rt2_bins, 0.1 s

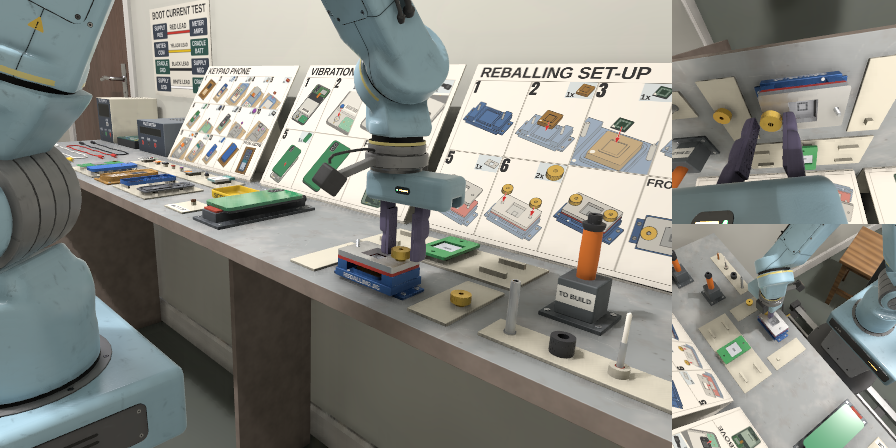R 411 -185 54, 0 -1 -100, -8 100 -1, 29. Camera -29 -548 237, 66 70 -27, 73 -69 2

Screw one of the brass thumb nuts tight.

0 126 127 128 128 128 172 153
